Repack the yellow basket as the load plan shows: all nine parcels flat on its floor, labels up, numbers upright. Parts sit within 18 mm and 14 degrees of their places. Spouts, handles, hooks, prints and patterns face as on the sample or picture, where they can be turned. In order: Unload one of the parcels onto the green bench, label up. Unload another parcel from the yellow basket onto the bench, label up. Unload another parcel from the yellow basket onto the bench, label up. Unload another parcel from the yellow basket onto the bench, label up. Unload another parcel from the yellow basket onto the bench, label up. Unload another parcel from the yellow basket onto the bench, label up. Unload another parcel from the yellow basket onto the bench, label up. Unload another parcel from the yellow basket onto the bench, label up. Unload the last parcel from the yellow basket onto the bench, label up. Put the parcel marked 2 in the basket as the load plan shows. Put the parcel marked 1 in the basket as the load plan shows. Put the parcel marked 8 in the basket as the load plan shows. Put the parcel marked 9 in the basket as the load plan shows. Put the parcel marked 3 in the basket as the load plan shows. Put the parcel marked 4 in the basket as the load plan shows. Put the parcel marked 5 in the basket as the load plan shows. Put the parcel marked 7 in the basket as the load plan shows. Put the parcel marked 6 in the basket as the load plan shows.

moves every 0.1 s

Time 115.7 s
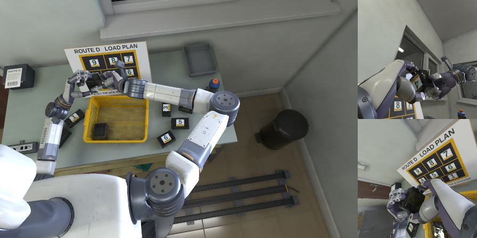C569 R417697366404526485499548588065t515506624i524586625m506586625r490543556l478542551e540666325 L412695366597501525512587453053t515487624i524419625m507418625r491460559l479461553e364723264

R511495500t500488500i500511500m500512500r500498504l500499502 L489499498501500501500
R519497500501499498500t500491500i500509500m500509500r500499503l501498505e514485494 L480501496501501503500
R513507493504497492500t500495500i500505500m500505500r500498507l500499504e508487498 L477507498502502509500
R501516485506495487500t500501500r500500504e496494504 L478511501504503515500t502474495r499499499l500499499
R491523480507494484500t500501500r500500504l500500502e489500508 L479514504505503517500
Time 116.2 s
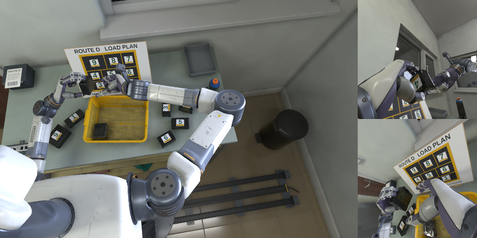C569 R421700362409539483501543591084t515497624i524596626m506596625r490541562l478540556e543662324 L402699365596515523496590456053t515487624i523419625m506419625r490459557l478459551e356720265

R489525480507494484500r500500502 L480515505505504517500
R488524479507493484500r500500502 L481516504505504518500r500498499
R489524478507493483500l500500502 L482515504505504518500
R489524478507494483500r500500502 L482515503505503518500
R488525478507494484500r500499501 L482515504504503518500
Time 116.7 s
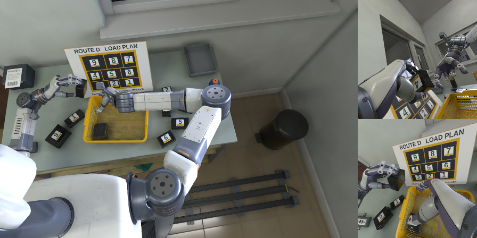C569 R416714351427566480501530595084t515497624i524596626m506596625r490541565l478540559e534664329 L392709367588543520465587465053t515487624i523419625m506419625r490457556l478459551e345712272

R488524479507494484500r500499501l501500501e471502514 L482515504505503518500
R488524479508494484500l501499501 L482515504505504518500
R488524479508494484500 L483515503505504518500
R488526478507493483500 L483515503505503518500
R489525478507493483500e461505510 L483516503505503518500
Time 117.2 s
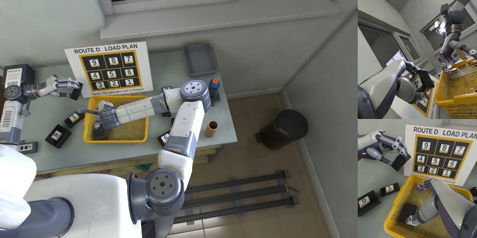C569 R411728340452586484496517599084t515497624i524596626m506596625r490540566l479539560e517667336 L382718369571568520437573475053t515487624i523419625m506419625r490457556l478459551e337705276

R489523479507494485500e461503509 L482516503504504518500
R490519483506496488500 L483515504504503518500
R493514489504497491500 L483515503505503518500e488486505
R497507494502498495500 L484515503505504518500
L483516503505504518500
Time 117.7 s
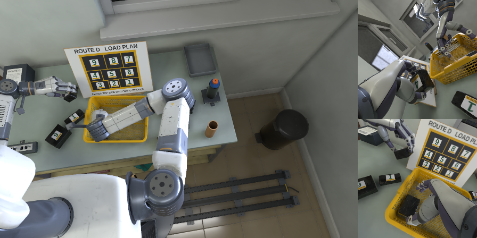C569 R408736333468594489492509599084t515497624i524596626m506596625r490540566l479539560e502668338 L372727371547586522415550486053t515487624i523419625m506419625r490457556l478459551e331698280

L484517503505503518500
L483517503505503518500
L484516503505504518500
L484516503505504518500
L484517503505503517500
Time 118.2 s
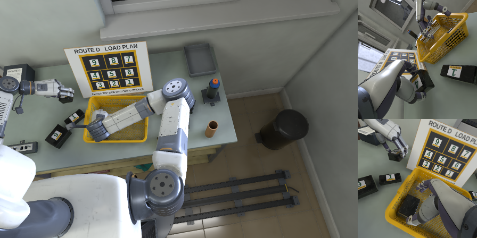C569 R408736333468594489492509599084t515497624i524596626m506596625r490540566l479539560e502668338 L362736373519594528402521495053t515487624i523419625m506419625r490457556l478459551e329694281

L484519502505503517500
L486525502504503516500
L489532502503502512500
L494534501502501507500
L498530500
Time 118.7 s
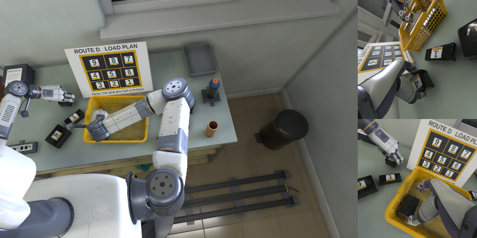C569 R408736333468594489492509599084t515497624i524596626m506596625r490540566l479539560e502668338 L356751374500594533400500499053t515487624i523419625m506419625r490457556l478459551e329695281

L500522500
L501514499
hold
L500503499
hold
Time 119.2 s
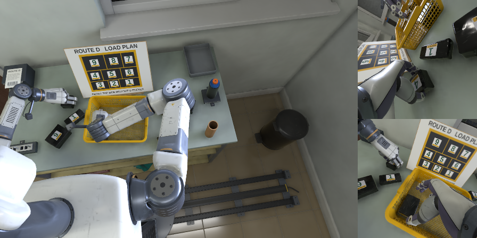C569 R408736333468594489492509599084t515497624i524596626m506596625r490540566l479539560e502668338 L356756374499594533400500499053t514487624i523419625m506419625r490457556l478459551e332697282

hold
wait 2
R500509500t500503500i500499500m500499500 L499502500t502486499i500507500m500507499
R500518501t500508501i500497500m500496500r500500498l500500498 L499501500t501500500i500501500m500501500
R500526501499500499500t500502500i500499500m500499500r499500500l500500499 Lt500502500i500498500m500498500
R499529501t500498500r500500501l500500501e497515495 L500499500t500504500i500496500m500496500
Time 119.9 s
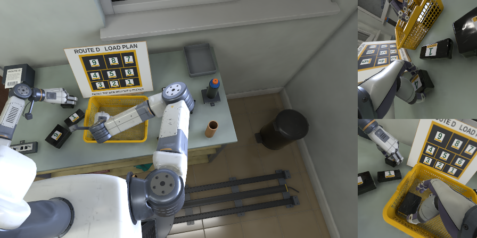C569 R408742333468594488492510599076t515502625i524594626m506594625r490540565l479539558e502672337 L356756374499594533400500499056t514489624i524418625m506417625r490457556l478459551e332697282

R500527500m500502500r500500501l500500501e497512496 L500491500t500508500i500492500m500492500r500501502l500501501
R500521500i500501500 L500481500t501508500r500504504l501503503
R500516500 L500471500t501504500i500497500m500497500r500501505l500502505
R500514499 L500465500r500501503e488488500
R500509499 L500469500m500501500r500499505l500500502e489488500
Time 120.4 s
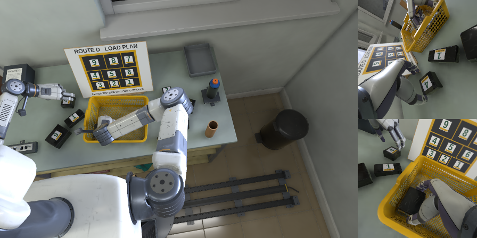C569 R408754333469594488492510599082t515499625i524596626m506596625r490540566l478539560e501678335 L356743374499594533400500499070t515496624i524411625m506410625r490459561l478461556e328694281

L500477500t500499500l500499503
L500489500
Lr500500502l501500502
Ll501500501
Lr500501501l501500501
Rt500503500i500496500m500495500 Lt500506500i500494500m500494500r500501501l500500501
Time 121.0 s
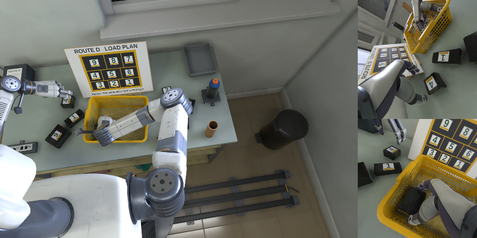C569 R408754333469594488492510599082t515499625i524596626m506595625r490540566l478539560e501678334 L356739374500594533400500499070t515496624i524411625m506411625r490459565l479460559e326692281

L502497500498499497500
Rt500503500i500496500m500495500 L504495499497498494500
R500500501t500503500i500496500m500495500 L506492498496497490500
Rt500498500i500496500m501500500 L508490498494497488500
Ri500496500m500501500 L509488498493496486500
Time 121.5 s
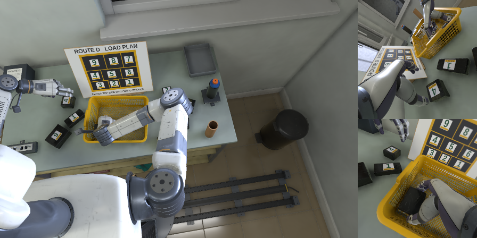C569 R408754333469594488492510599075t515500625i524590626m507590625r490540566l478539560e501678335 L359735373513596526401515494081t515501624i524405625m506405625r490460566l478461559e327692282

Rt500509500m500496499r500500499l501500499 L509488498493496485500
Rt501522500i499494500m500490499r500500497l501500497 L509489497493495485500
Rt502530498i499489500m500486498 L509489497494495486500
Rt502526499i499488500r500500497l501500497 L509489497494495486500
R500498500t501527498i499485500m499485498r500500497l501501497 L509489498493496485500
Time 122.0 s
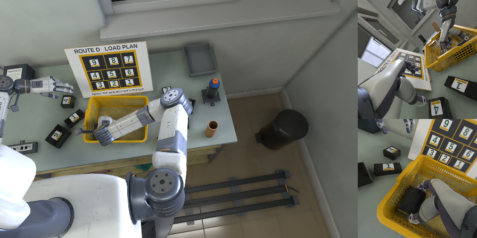C569 R408754333469594488492510599071t515504625i524590625m507590625r490540563l479539556e501678335 L365729371536592517410539482081t515501624i524405625m506405625r490460566l478461559e329694282

R500488500 L510490498493496485500
R500475500r500500497l500500498e503486506 L510489498493496485500
R500461500500500501500i499486500m500485498r500500497l500500498e505477509 L510490496493495485500
R501453502499501502500e508475508 L509489496493495486500
R503456507497504507500e517480504 L509489497493496486500
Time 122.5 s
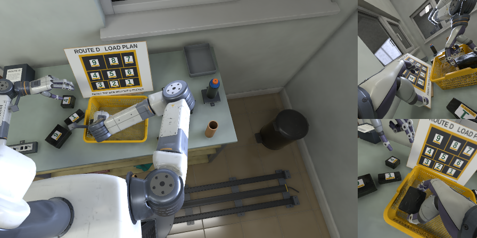C569 R408737334466593488493511599070t515504625i523589626m506589625r490540559l479540553e503670337 L371723369559580510425559469081t515501624i524405625m506405625r490460566l478461559e331698280

R505466511495507511500r500501498l500501499e526488500 L510490497493496485500
R507476514493509514500e529498495 L511491497493495485500
R507482515493510516500e530503492 L510490497494495485500
R507486514493511516500r499501499l500501499e529506490 L509489497494496486500
R507486513493511516500e526506489 L510490496493496486500
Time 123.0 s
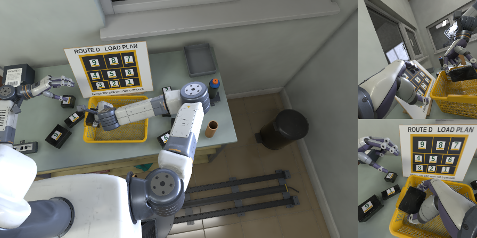C569 R410725341441579485506523597070t515504625i523589626m506589625r490541557l478541552e517669335 L377717368577563507445572457081t515501624i524405625m506405625r490460566l478461559e334703277

R506486514493510516500 L510490497493495485500
R506486514494510516500r500502499 L510491497493495485500
R506486514493510515500 L510490497494496486500
R506486513493510515500 L511491496494496486500
R506486513493510516500 L511490496493495485500e507511487
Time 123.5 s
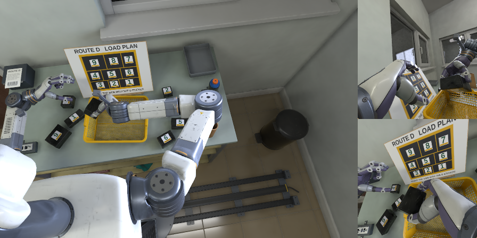C569 R412717348419558489515538591070t515504625i523589626m506589625r490543556l478542551e529672329 L383711366591542508470577444081t515501624i524405625m506405625r490460566l478461559e339709272

R506487513493511516500 L510490496493495485500
R506486513493511516500 L510490496493496485500
R505486513494510516500 L511491496493496485500
R505486513494510516500e510521482 L511491496493495485500
R505487513493510515500e507529479 L511491496494495486500
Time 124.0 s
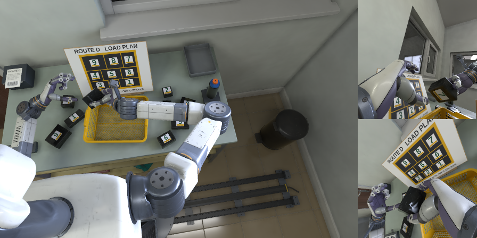C569 R415709356405531500518554582070t515504625i523589626m506589625r490543556l478542551e536679322 L388705364598517512496574433081t515501624i524405625m506405625r490460566l478461559e344715264

R505487513493510515500e504532477 L511491496494496486500
R505486513494510516500e500533476 L513491496493496485500
R504486512494511516500e496533475 L517491498493496486500
R504487511494510515500e492532476 L522492499495496489500
R503489510495508512500e490528479 L524494501497497493500
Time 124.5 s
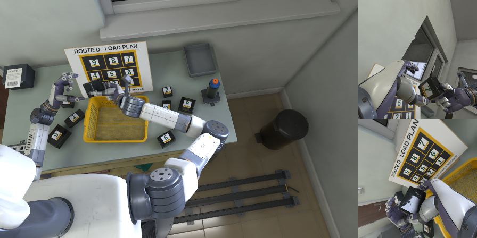C569 R417701362401508514516567573070t515504625i523589626m506589625r490543556l478542551e536696309 L396699363598497518515566426081t515501624i524405625m506405625r490460566l478461559e353721258

R503493507496506509500e491522483 L522498502
R501496504498504505500e494513490 L513499502
Re497505496 L504500501
hold
hold
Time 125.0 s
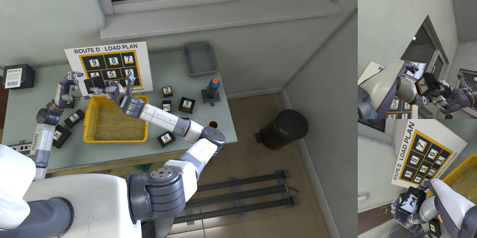C569 R417699365402500520515571569070t515504625i523589626m506589625r490543556l478542551e533702305 L402699364598495519518564426081t515501624i524405625m506405625r490460566l478461559e357722257

L512500502t500495500i500505500m500505500
L523501504501500499500
L525500505i500505500m500505500
L518500504501499500500t500496500i500505500m500505500
L509499501t500496500i500505500m500505500
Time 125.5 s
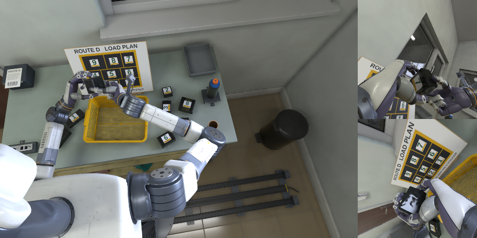C569 R418699365402500520514571569070t515504625i523589626m506589625r490543556l478542551e533702305 L411699366598494519519565426070t515496624i524411625m506411625r490460566l478461559e363724260

Lt500496500i500505500m500505500
Lt500496500i500505500m500505500
Lt500496500i500505500m500505500
Lt500496500i500505500m500505500
Lt500496500i500499500m500501500
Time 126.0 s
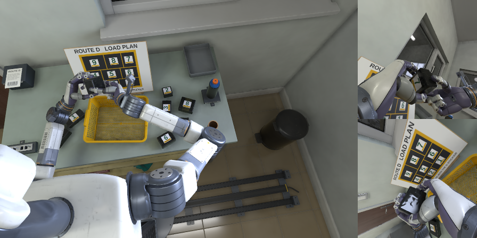C569 R417699365402501520515571569070t514504625i523589626m506589625r490543556l478542551e533702305 L411698366598494520519565427058t515491624i524418625m506418626r490460566l478461559e363724259

L500500500t500495500i500502500m500502499
Lt501485499i499507499m500507498r500500498l501500498
Lt502476497i499513499m500513497r500500497
Lt502474496i499513498m500513497l501500497
Lt502473495i499515498m500514497r500500497
Lr500500497l500500498
Rt501520499i500490500m500489499 Lr500500497l500500498
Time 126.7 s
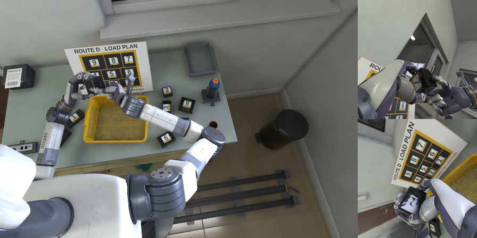C569 R417699365402501520514571569070t514504625i523589626m506589625r490543556l478542551e533702305 L411698366598494520519565427055t515489624i524419625m507419625r490460561l479460556e363724259

R500499500t500507500i500496500m500496500e499503499 L500499500r500500497l500500498
R500497500t500499500i500501500m500501500e497505497 L500498500
R500496500t500497500i500503500m500503500e496506496 L500497500r500499497l500499498
R502496500t500495500i500505500m500505500e498505495 L498497499
R512498498500499500500t501490500i500508501m500512500r500498504l500499501e505506488 L489500497499500501500
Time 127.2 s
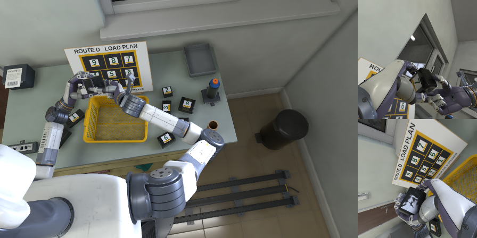C569 R418698365402500520514571569080t514499624i524594626m506594625r490543556l478542551e532704303 L411698366598494520519565427055t515489624i524419625m507419625r490459558l479460553e363724259

R522501496501498499500t501492500i500507500m500509500r500499504l501498505e517500484 L479502496498500503500r499499499l500499498
R524504499505494495500i500505500r500498507l500499504 L474505494496499508500
R519505503509490492500l500499503 L474509494494498513500e459488488
R515506507510488490500i500503499r500500503l500500502 L476512495492497516500r500499499
R512507507510488489500r500500502 L476512496491497517500
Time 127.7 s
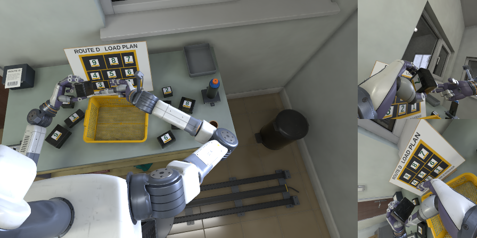C569 R428700365401511506511560579094t515492624i524600626m506602625r490541563l478540556e543696302 L398703363596515523509560420055t515489624i524419625m507419625r490458556l478459551e346719254

R512507507511487489500r500500502l501500502 L477511495491497517500
R512507506511487489500r500500502 L478511495492497517500
R512506506511487489500r500500502l500500502 L479511495492497517500
R512507507510487489500 L478511495492497517500
R512507507510487489500 L478511496491497517500
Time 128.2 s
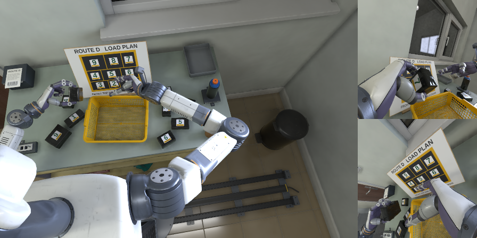C569 R434705368406530487501542591093t515492624i523598627m506602625r490541566l478540559e550683307 L386710360585547523497548412055t515489624i524419625m507419625r490458556l478459551e324705250

R511506506511488489500 L479512496491496516500
R511506506511488489500l501499501 L479511496491495516500e465454502
R510507506511487489500 L480511495492495516500
R511507506511487489500 L479511495492494517500
R511507505511487489500 L480512495491493516500
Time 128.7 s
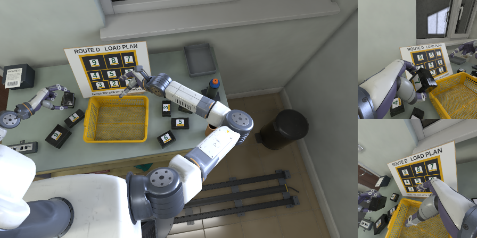C569 R441709371418552475486525596093t515492624i523598627m506602625r490541566l479539560e552675311 L374718358565573520494531405055t515489624i524419625m507419625r490458556l478459551e308683251

R511506505511487489500 L480511496491493515500
R510506505510487489500 L481511496491492515500
R510507505511487489500 L481511496492491515500
R510507505511487490500 L481511497492491515500
R510507505511487490500 L482511497492491515500
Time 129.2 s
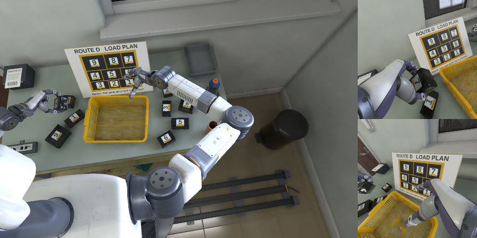C569 R447713373436571470467510594093t515492624i523599627m506602625r490541566l479539560e551671313 L363724355540590515502516401055t515489624i524419625m507419625r490458556l478459551e305677251

R510507506511487490500 L483511497492490515500
R511508505511487490500 L483511497493489515500
R512508505511486490500 L484511497493489515500
R512508505511486491500 L484511497493490514500
R512508506511486492500 L484511497493490514500
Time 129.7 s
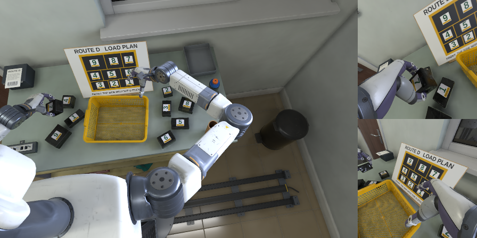C569 R453718376457586473446500584093t515492624i523599626m506602625r490541566l479539560e550670315 L353731354513599508519505402055t515489624i524419625m507419625r490458556l478459551e307680254

R513509505510485493500 L484512497492489514500
R513509506510485493500 L484512497493489514500
R513511505510485493500 L484512497493489514500
R513510505511484494500 L484512497493489514500e508507517
R515511505510484495500e499500501 L484512497493489514500
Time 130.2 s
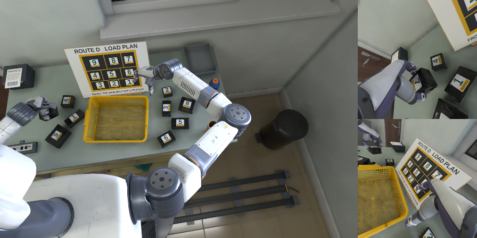C569 R460723379473594479426494567093t515492624i523599626m506602625r490541566l479539560e549671316 L345736352490599496536500407055t515489624i524419625m507419625r490458556l478459551e311684261

R515511506510484495500 L484513498493489514500
R515511506510483495500 L486519498493490513500
R516512506510483495500 L488528498494492511500
R516511506509483496500 L493532499497495506500
R516511506509483497500 L498530499
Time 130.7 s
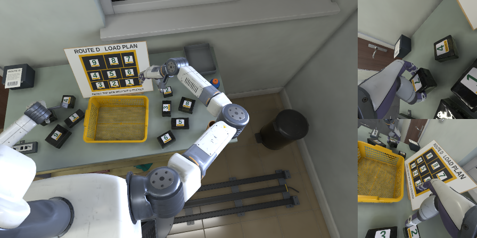C569 R469729383486598490409491541093t515492624i523599626m506602625r490541566l479539560e548673316 L337748350473595483551499414055t515489624i524419625m507419625r490458556l478459551e317690267

R516512506508482497500 L500522499
R516512506508482497500 L500514500
R517512506509483497500 L500507500
R517512506509483497500
R516512506509482497500
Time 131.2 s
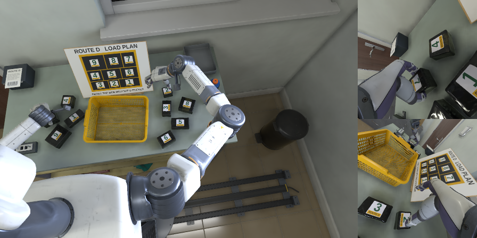C569 R479736386492600503400492505093t515492624i523599626m506602625r490541566l479539560e545676317 L337754350473595484551500414055t515489624i524419625m507419625r490458556l478459551e319693267

R516512507508482496500
R517513506508483496500
R516511506508483497500
R513510505507486498500e496499504
R509506504505490498500
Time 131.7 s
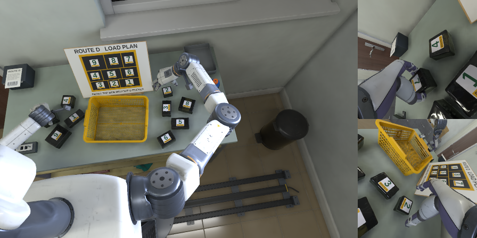C569 R487741390495599515403498476093t515492624i523599626m506602625r490541566l479539560e542677319 L337754350473595484551500414055t515489624i524419625m507419625r490458556l478459551e319693267

R505503502
R501501501501498499500
hold
hold
R500510500t500506500i500499499m500494500 Lt502479497i500510499m499510498
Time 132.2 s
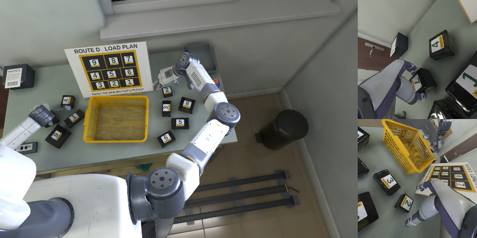C569 R487742390495598517404500473093t515492624i523599626m506601625r490541566l479539560e541676319 L337754350473595484551500414055t515489624i524419625m507419625r490458556l478459551e319693267

R500519499t500512500i500493499m500488500 L500501500t500493500i500503500m500503500
R500524499t500511500m500488500 L500500500t500501500i500499500m500499500
R500522500500501500500t500510500m500489500 L500498500t500503500i500497500m500497500
R500519500t500504500i501493499m500495500 L500491500t500504500i500495500m500495500
R500516500t500504500i500497500m500496500 L500482500t500507500i500491500m500491500r500500503l500500503
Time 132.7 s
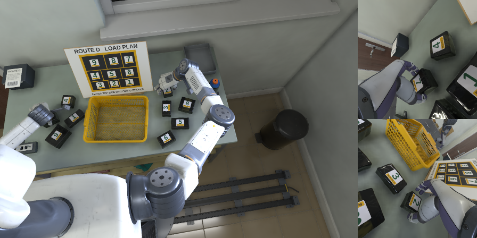C569 R487753390495599516403500474066t515507625i524588626m506586625r490541566l479539560e538681319 L337752350473595484551500414063t515493624i524415625m506415625r490458556l478459551e319693267

R501509500t500503500i500496500 L500471500t500505500i500494500m500494500r500501504l500501503
Rt500501500i499500500 L501465500t500502500r500500505l501502506
Rt500509500i500495500m500495500r500500498l500501498 L500468500r500500504l500501504
Rt500502500i500499500m500498500r500500499l500501500 L500477500r500500504l500500503e494490503
Rt500511499i500494500m500495499r500500498l500500499 L500489499r500500502l500500502
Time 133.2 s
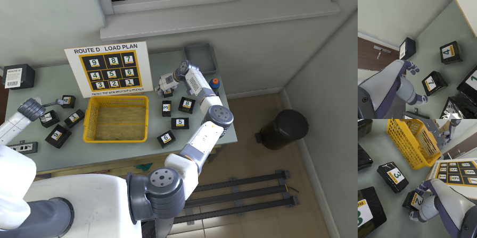C569 R488755390495599517403500474055t515513625i523585626m506582625r490541565l479539559e537682319 L337738350473595484551500414071t515497624i524410625m506410625r490458563l478460557e315688267

Rt500496500i501500500m500503500r500500501l500500501 L499496500r500500502
hold
Ri500502500 Lr500501501l501500501
Rt500504500i500495500m500495500 L501500500t500495500i500506500m500505500r500502502l501501501
R500502500t500504500i500496500m500495500 L505501500503500499500
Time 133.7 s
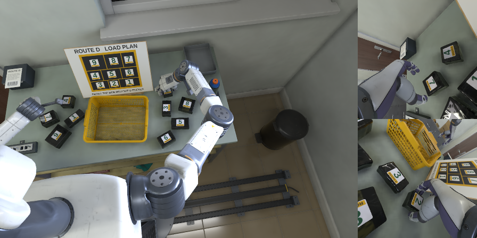C569 R488755390495599517403500474055t515512625i524582626m506582625r490541566l479539559e537682319 L337737350473595484551500414066t515494624i524413625m506412625r490460566l479461559e315687268

R500503500t500505500i500495500m500495500 L509502500506499496500t500495500i500505500m500505500l500500501
Rt500504500i500495500m500495500 L513503499509497494500m500501500
Ri500495500m500495500 L517504499511496492500t501489500i499505500m500505500r500499498l500499499
Rt500500499i500499500m501500500 L521505499512496490500t500496500i500502500m500502500r500499500l501500500
Rt500510498i499496499m500497499r500500499l500500499 L522505500512496489500t500501500i500499500m500501500
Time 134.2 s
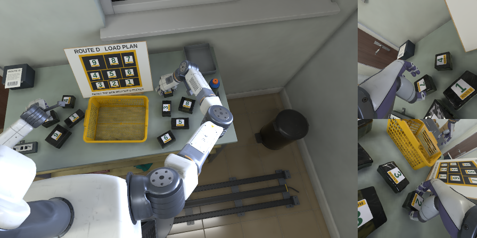C569 R487755390495599517403500474049t515513624i524578626m506578625r490541566l479539559e537683319 L346739350486599500556508418052t515486624i524419625m506418625r490459565l479461559e316690263

Rt501521497i499492499m500492498r500500497l500500497 L523506500512495488500t500504500i500498500r500500501l500501501
R500499500t502527495i499488498m499488497l501500497 L524506500511494487500t500503500
R500489500t502525495r500500497 L525506499510495487500
R499476499t502526494i499484497m500485496r500500497l501501498 L525506500508495486500e506510494
R494464495501501501500m500485496l501500498e518483496 L525507500506495486500e507510496
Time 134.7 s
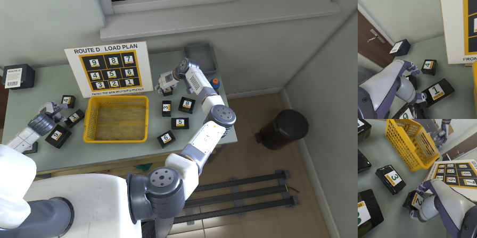C569 R487749389495598517403500474046t515516624i524577625m507577625r490541562l479540556e539681319 L360742351509598518566507425057t515490624i523417625m506417625r490459566l479461560e319696259

R488459488502501501500r500500497l500500498 L524507500505495486500e508511496
R478464477503502502500i498486497r500500497l500500498 L520505500503496488500
R469472468504504503500 L514503500502497491500
R465476464504504504500r500501497l500501498 L507502500
R464477463504504504500 L503501500
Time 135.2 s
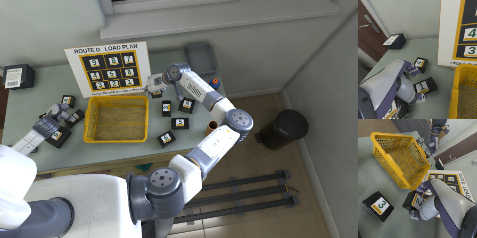C569 R475734377493597523402498479046t515516624i524577625m507577625r490541558l479540553e551674312 L368744352523594523570500429057t515490624i523417625m506417625r490459566l479461560e322700257

R463480463504504503500
R462482463503504503500i499486498m499487497r499501499l500501499
R461485462501504502500
R461489462500504501500e496499505
R460493461499505500500r500501499
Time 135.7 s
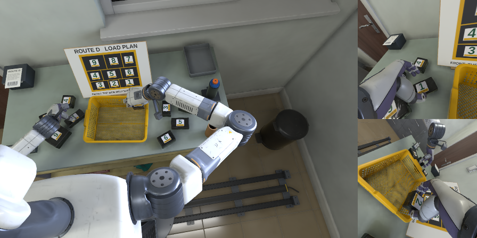C569 R453724356492596528401495487046t515516624i524577626m506577625r490542557l478542551e554673310 L369744352523595523570500429057t515490624i523417625m506417625r490459566l479461560e322701257

R460496461497505500500
R461501462495505499500
R461505462494505498500
R460506462494505497500
R461508464495504497500
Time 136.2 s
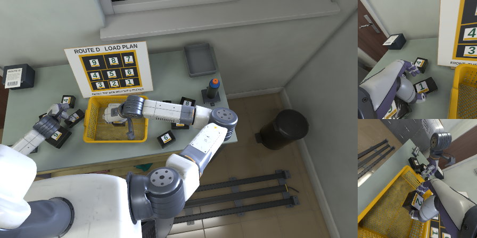C569 R433726335497598521400498496046t515516624i524577626m506577625r490543556l478542551e541682317 L369744352523595523570500429057t515490624i523417625m506417625r490459566l479461560e322700257

R471518472496503498500
R482528480497503499500
R492531488
R498526494
R500515499
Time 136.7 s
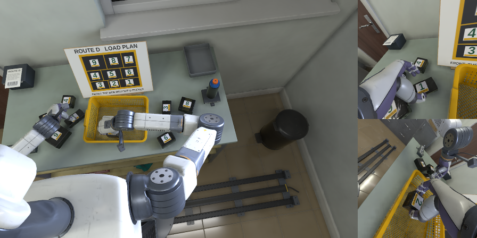C569 R426739327499599517400500499046t515516624i524577626m506577625r490543556l478542551e532692316 L369744352523595523570500429057t515490624i523417625m506417625r490459566l479461560e322700257

R500506500
hold
hold
R501509500501499499500 L500510499
R501518500503499499500 L500520498
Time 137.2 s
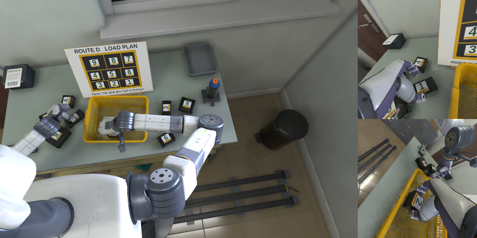C569 R426742327500598518400500499046t515516624i524577626m506577625r490543556l478542551e532693315 L368747351523595523570500429057t515490624i523417625m506417625r490460566l479461560e322701257

R501523499 L500524498
R500521499 L499521499
R500520498 L499520499
R500516498 L500516500
R500515498 L500509500
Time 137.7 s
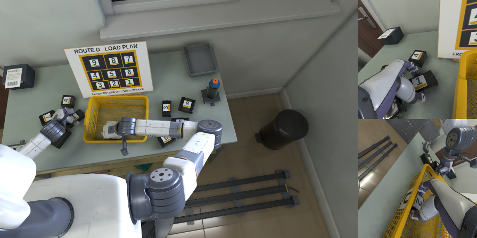C569 R426752326500598520400500498046t515516624i524577626m506577625r490543556l478542551e532697311 L368757351523595523570500429057t515490624i523417625m506417625r490459566l479461560e325704255

R500512499
R500507499 L500501500
hold
R500501500
hold
Rt502520496i499489498m500490497 Lt500495500i500505500m500505500
